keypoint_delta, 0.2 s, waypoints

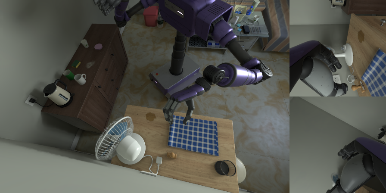R -245 449 988, 40 -17 -90, -91 5 -41, 168, tips 26 -18 216, 37 182 218, 7 183 219, -22 184 213, -49 181 180. L 120 820 259, -16 60 -78, 99 10 -13, 62, tips 26 -38 217, 37 -126 219, 7 -126 219, -22 -127 213, -48 -131 191. Camera 992, -9 88 47, 99 11 0

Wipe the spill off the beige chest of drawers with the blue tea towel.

R500500500501500500501499500 L494520494500501501500501501t500499500i500500500l500500500
